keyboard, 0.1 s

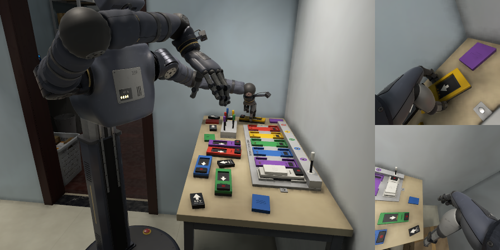R 61 187 749, 0 100 0, 78 0 -63, 96, tips 15 -12 123, 21 106 124, 4 106 125, -13 107 122, -28 104 102. L 382 505 1502, 0 100 0, -35 0 -94, 52, tips 15 -12 124, 24 -79 125, 7 -79 125, -9 -40 58, -21 -40 52. Base. Camera 1346, 0 34 94, 100 1 0

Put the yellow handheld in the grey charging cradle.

L> r5 x15 ring -1 -1 0
